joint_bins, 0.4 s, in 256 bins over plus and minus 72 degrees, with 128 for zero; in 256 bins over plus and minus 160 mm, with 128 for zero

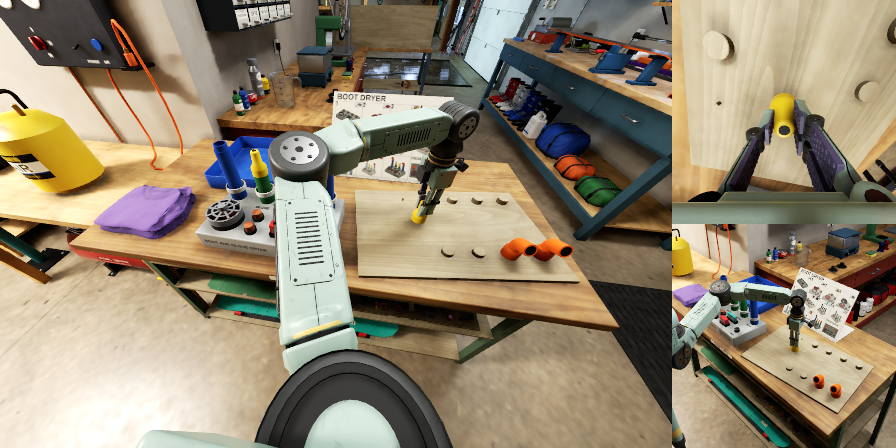R joints -27 107 91 85 73 90 9, 768 -165 78, 0 0 -100, -92 -39 0, 24. Torso joints 608. Base. Camera 236 13 519, 69 11 -72, 16 -99 0

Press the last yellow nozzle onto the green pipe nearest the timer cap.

119 135 121 123 122 137 139 35 128 128 128 128
